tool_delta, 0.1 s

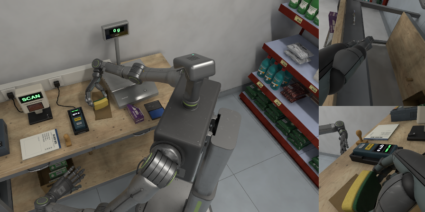R -333 1284 1133, 44 68 -58, -80 1 -60, 77, tips 18 8 148, 25 104 149, 5 103 149, -15 96 145, -33 99 130. L -479 1451 634, -36 72 59, -79 10 -60, 36, tips 66 -123 89, 32 -171 115, 5 -183 121, -21 -173 116, -47 -146 102. Camera 2230, 4 76 65, 100 -5 0

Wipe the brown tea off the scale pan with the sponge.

R500501500500500500485t501505500i500498500m500498500r500500500 L500500500t500500501i500500500m500500500r500500500
